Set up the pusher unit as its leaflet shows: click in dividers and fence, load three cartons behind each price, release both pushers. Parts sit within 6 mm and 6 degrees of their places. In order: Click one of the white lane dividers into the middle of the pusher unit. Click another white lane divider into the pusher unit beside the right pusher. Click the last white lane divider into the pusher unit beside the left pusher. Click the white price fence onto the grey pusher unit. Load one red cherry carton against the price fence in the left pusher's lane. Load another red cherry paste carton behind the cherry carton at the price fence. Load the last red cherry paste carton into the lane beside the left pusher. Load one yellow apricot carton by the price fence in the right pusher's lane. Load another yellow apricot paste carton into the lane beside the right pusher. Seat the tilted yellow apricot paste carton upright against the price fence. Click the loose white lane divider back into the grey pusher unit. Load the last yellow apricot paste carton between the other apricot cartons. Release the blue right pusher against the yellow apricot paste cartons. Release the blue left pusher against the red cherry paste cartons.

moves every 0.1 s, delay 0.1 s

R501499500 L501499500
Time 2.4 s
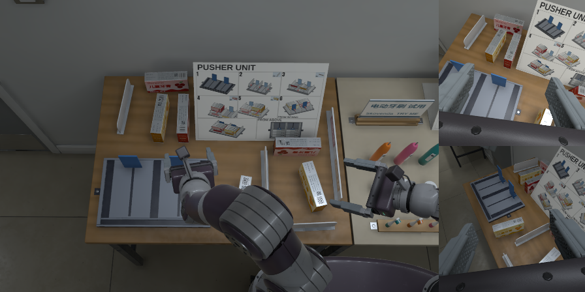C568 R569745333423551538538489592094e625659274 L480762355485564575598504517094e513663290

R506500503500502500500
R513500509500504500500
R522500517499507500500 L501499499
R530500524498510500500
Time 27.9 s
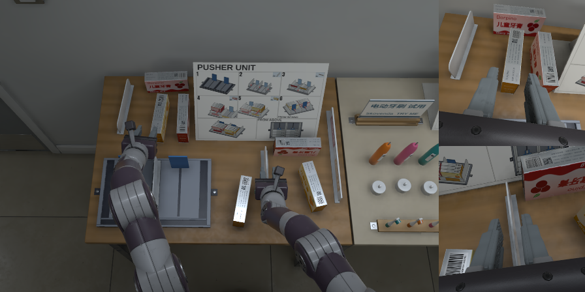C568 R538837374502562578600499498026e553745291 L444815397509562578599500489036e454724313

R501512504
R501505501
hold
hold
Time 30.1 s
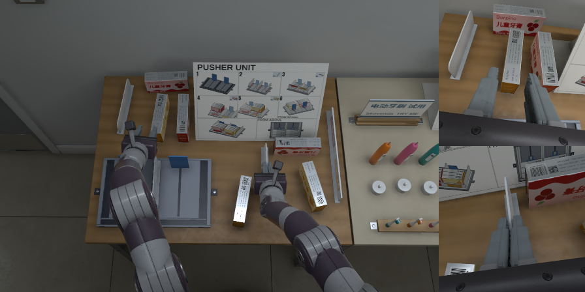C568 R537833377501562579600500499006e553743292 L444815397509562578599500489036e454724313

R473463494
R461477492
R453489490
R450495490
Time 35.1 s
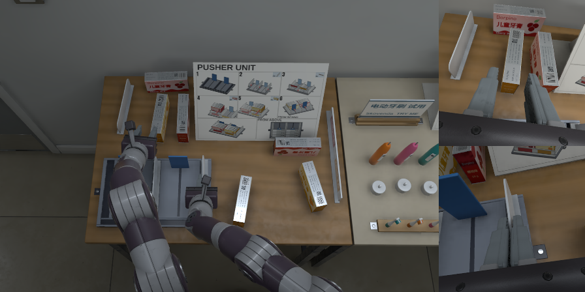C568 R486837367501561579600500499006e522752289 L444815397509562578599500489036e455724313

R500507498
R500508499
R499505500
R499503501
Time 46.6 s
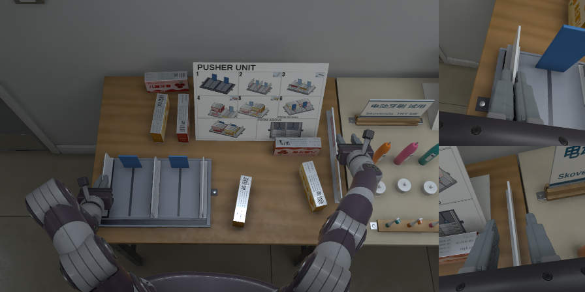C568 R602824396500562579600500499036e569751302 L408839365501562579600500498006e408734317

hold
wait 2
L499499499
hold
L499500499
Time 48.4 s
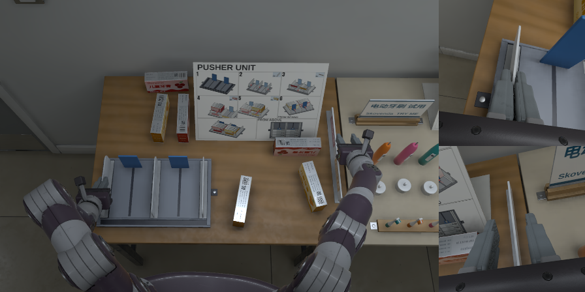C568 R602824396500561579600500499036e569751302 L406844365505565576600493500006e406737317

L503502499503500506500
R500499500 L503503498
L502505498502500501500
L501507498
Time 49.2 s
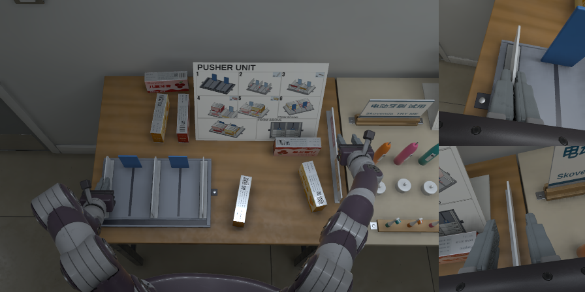C568 R602824395500561579600500499036e569751302 L407845365500562579600500499006e408741317

hold
L501503499
L500497499500500500500
L500495499
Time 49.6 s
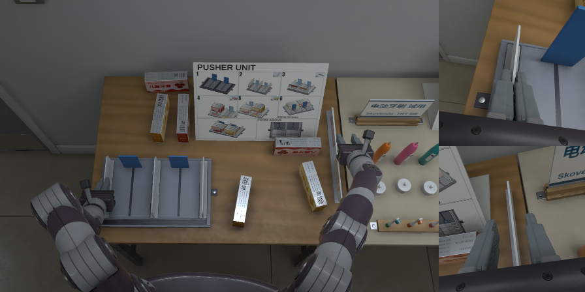C568 R602824396500562579600500499036e569751302 L407845365501562578600500499006e408740317

hold
hold
hold
L500496499501500500530
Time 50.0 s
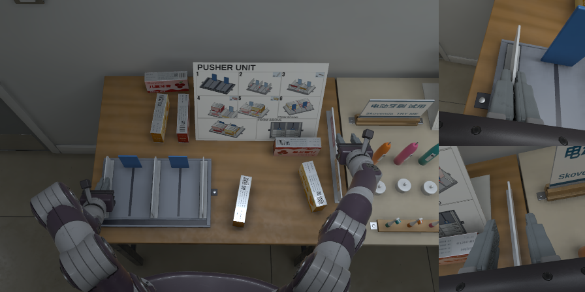C568 R602824396500562579600500499036e569751302 L407845365501562578600500499006e408740316

L500497499
L501499498
Re500500501 Le504501496
hold
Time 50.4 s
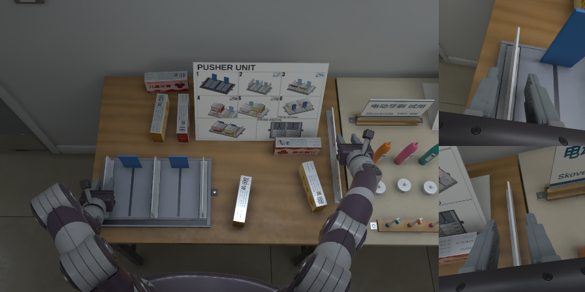C568 R602824396500561579600500499036e569751302 L407844365500561579600500499036e408740316

hold
hold
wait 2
R499511491500500500490 L500492499
R498525482e501509497 L500482499e507484491
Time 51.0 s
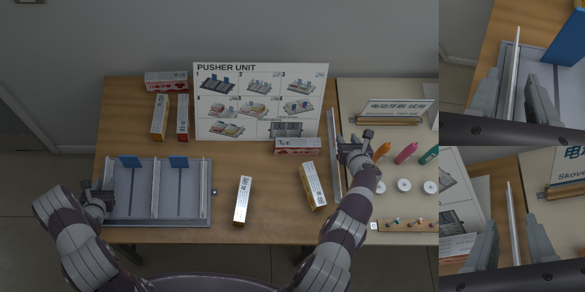C568 R602824396500561579600500499036e569751302 L407844365500561579600500499036e409740315

R498534478e503512497 L500473499
R498539478500501500500e503517498 L500466500
R498537487 L499461502
R498531496 L497459506499501500500
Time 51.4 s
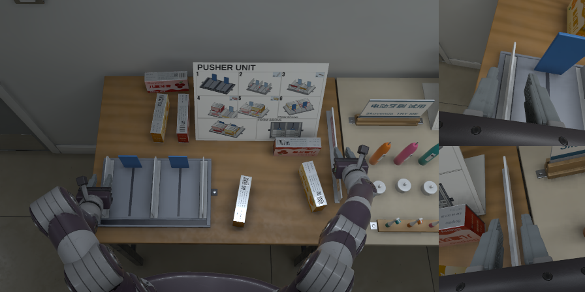C568 R601838388501562579600500499026e570756301 L407833365500561579600500499036e412730311

R499522501 L493466516499502500500
R500513502 L488475526500503500500
R500505502 L486486529500504500500
L486495528501503500500
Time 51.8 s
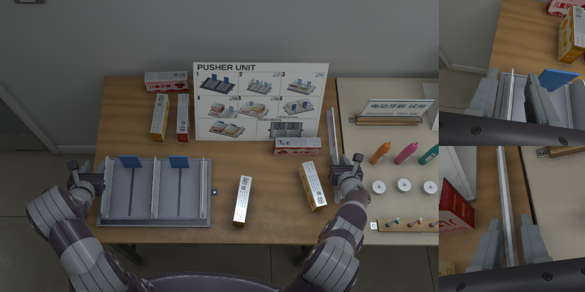C568 R601849388500562579600501499026e571765302 L405819372502562578600500497036e416718308

L488499522501502500500
L492499514500502500500
R500499499 L497498506
L499498501
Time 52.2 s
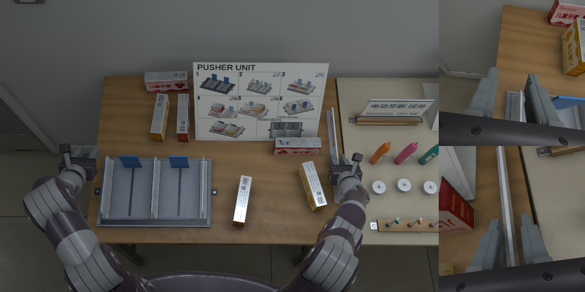C568 R600849388501562579600500499026e571765302 L399818382506562578600500493036e413720312

hold
hold
R500499499500500500474 L500500499500500500526
hold
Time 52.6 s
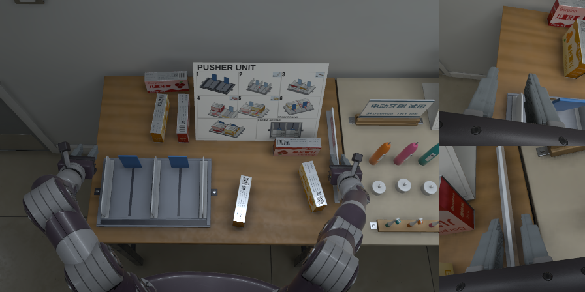C568 R601849388501562579600500499026e571765302 L399818383506562578600500492036e413720312

R500499499
hold
hold
hold
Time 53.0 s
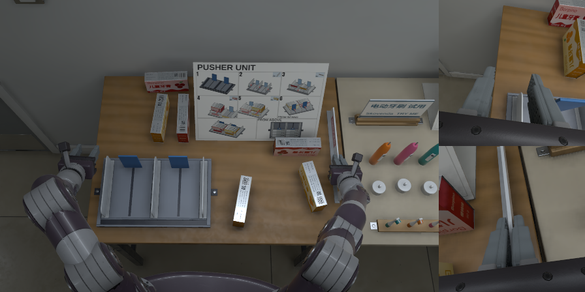C568 R601849388501562579600500499009e571765302 L399818383506562578600500492060e413720312

R500494499 L500494499
R500486499 L500485499
R500475499 L501474499
R500464499501500500500 L502463500
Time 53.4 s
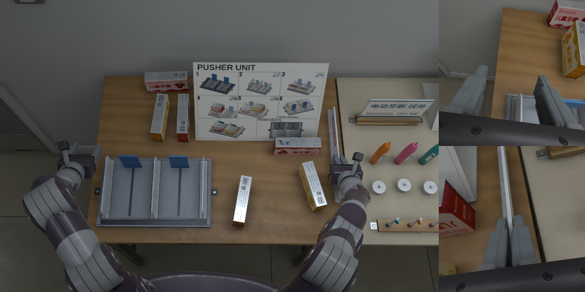C568 R601847388501562579600500499008e570763302 L399815383506562578600500493062e414718311

R500456496 L506456501
R500453490500500500500 L512452503
R500457479 L521455507500499500500
R500466466 L533463512
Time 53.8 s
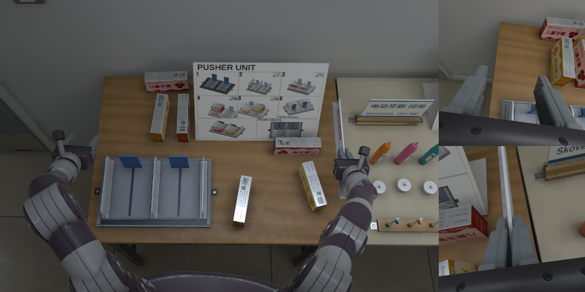C568 R601829386502561579600500498008e568748298 L402797384506562578600500493062e421705304

R495479458500498501500 L542475515498499500500
R486491455500496501500 L548488516496499500500
R474497459500492500500 L550497517496499500500
R462499468500488500500 L550500517495499500500
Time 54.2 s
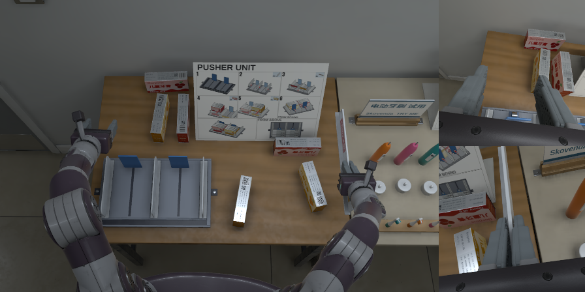C568 R598819368500561579600500500008e565734287 L420786390503565576600501495062e433698301

R453499475500486501500 L550500516495499499500
R448499478500484501500 L550499516496499499500
R447499481500483501500e510473519 L549499517
R448498484500484501500e510475522 L549499517502500500500e511511502
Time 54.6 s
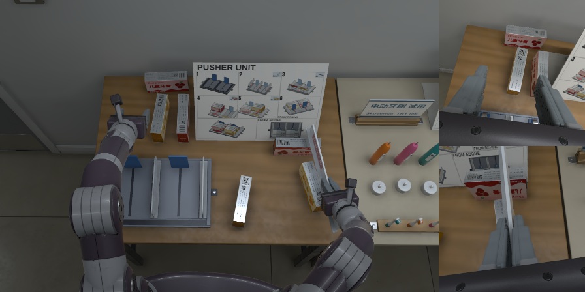C568 R578819356485562577598499520008e560727282 L442786398502570571600500497062e444700304

R448500486500484501500 L547499516506499500500
R446499486501483500500 L549496519511499500500
R445498486501483500500e493492514 L545491518514499499500
R445498487500483501500 L528494509511499498500
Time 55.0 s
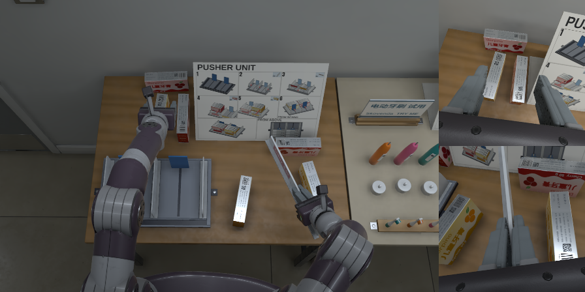C568 R555819350467562571591499542008e559720287 L461787405501566575600501498062e452709305

R445499488500483501500 L514497505507500499500
R445499488501483501500e484498512
R445499488501483501500
R446499488500483501500
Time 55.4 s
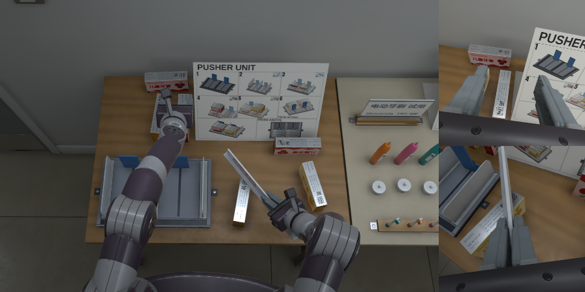C568 R531819345450562561577500564008e553717293 L470785408500558582600501499062e455717303

R447499488500483501500
R447499488500483501500 L500499498
R447500488500483501500
R447501488501483501500
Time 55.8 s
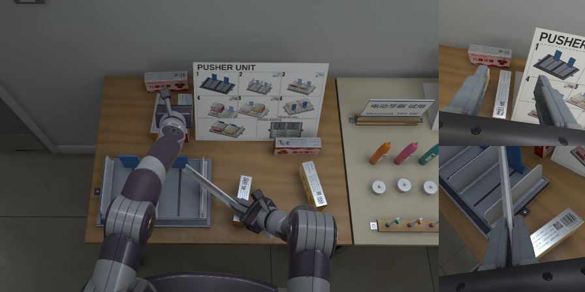C568 R507819341437562546559500581008e543717296 L469786408501557582600501499062e455717303

R447502488501483501500
R447503488500483500500
R448504488500483500500
R449506488500484501500
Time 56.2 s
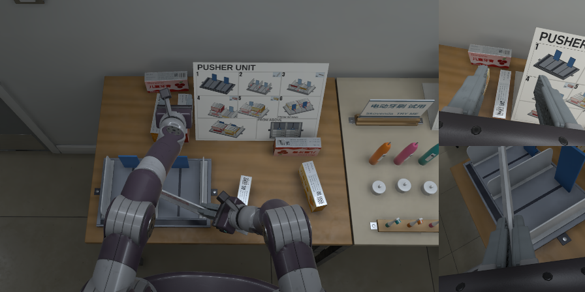C568 R483821336427562529537500593008e531720299 L469786408501558582600501499062e455717303

R450509488500484501500 L500499499
R451512488501484501500
R457517489500486501500
R468523491500490501500
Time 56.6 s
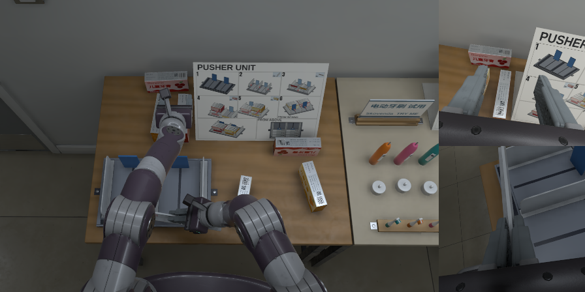C568 R461826332422562510513500599008e518726303 L469786408501558582600501499062e455717303

R480525494501493501500
R491521497
R499514499
R501507499
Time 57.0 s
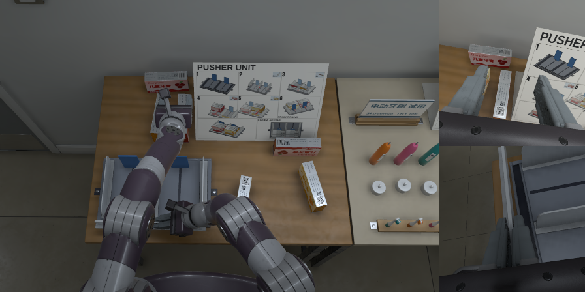C568 R450836330421561501501500600008e510737307 L469786408501558582600500499062e455717303

hold
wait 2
R501499499
hold
L502499500
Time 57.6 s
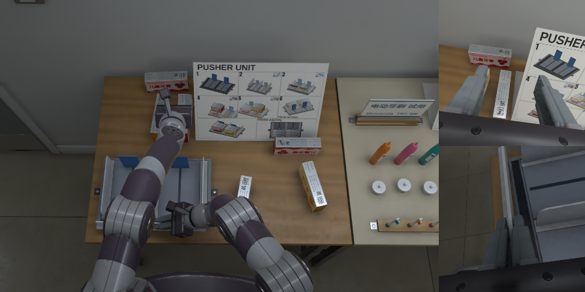C568 R450838330421562501501500600008e510738307 L469786408501558582600500499062e454717303

R501499499
hold
R501499499
hold
R501499500499500500500
R502504508498499499500
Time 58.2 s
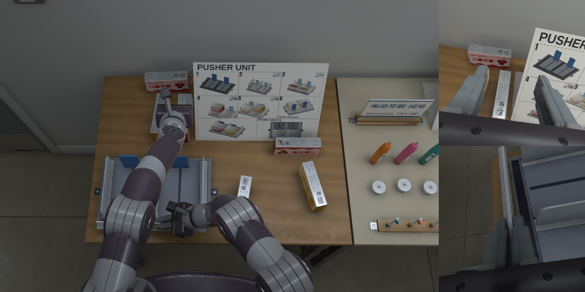C568 R451838330421562501501500600008e510738307 L469786409501558582600500499062e455717303

R503511515496499497500
R503512515496500497500
R502510510498500498500
R501508503
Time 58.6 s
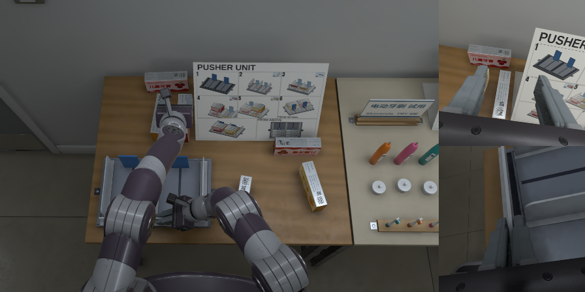C568 R451842335423564497501505600008e510742313 L469786409501558582600500499062e455717303

R501507500
R500504500
R498502501
R497501501
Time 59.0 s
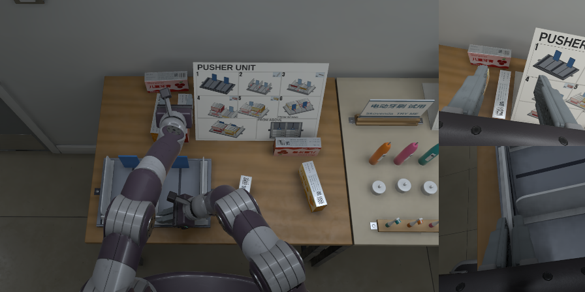C568 R452846336424565497501505600008e509745314 L469786408501557582600500499062e455717303

R496500501501500501500
R498501499504500501500
R500502498506501501500
R501504498505501502500
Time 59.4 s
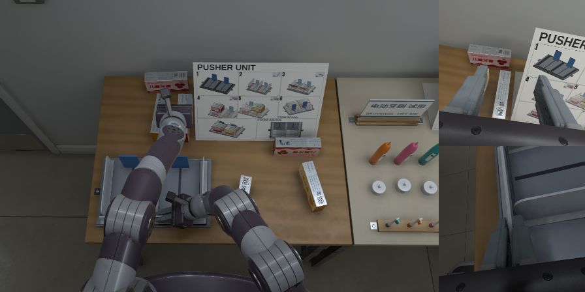C568 R450846337423564498500503600008e509746314 L470786409501558582600500499062e455717303

R502505498
R501507499
R501509499
R501510499
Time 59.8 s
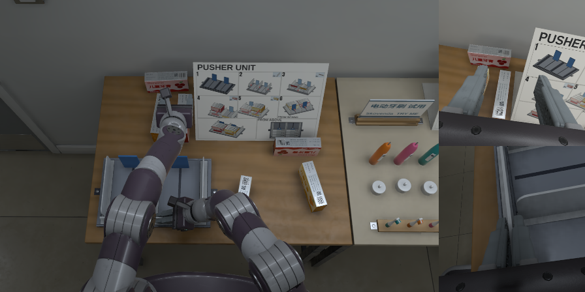C568 R451848336422562502501498600008e509748313 L470785408501557582600500499062e455717303

hold
hold
R501511499499500499500
R501512499
R501513499
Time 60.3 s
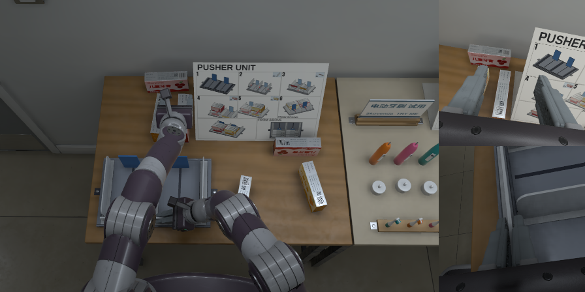C568 R451848336422562502501498600008e509748313 L470785408501557582600501499062e455717303

hold
hold
R501504499500500500500
R501497499
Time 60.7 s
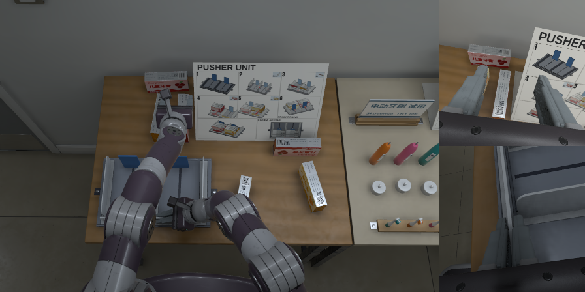C568 R451848336422563502501498600009e509749313 L470785408501557582600500499062e455717303

R501495499
hold
hold
hold
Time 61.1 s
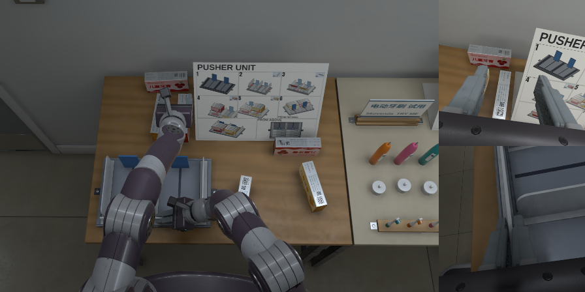C568 R451848336422563502501498600008e509748312 L469786409501558582600500499062e455717303

R501497499501500501521
R501498499
hold
hold
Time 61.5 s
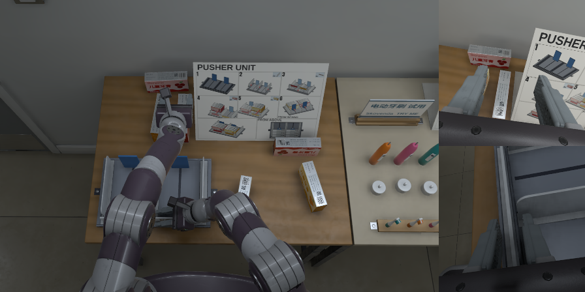C568 R451847336422562502501497600029e509748312 L470785408501557582600500499062e455717303

hold
hold
hold
hold
R501490499 L500499498500500500508
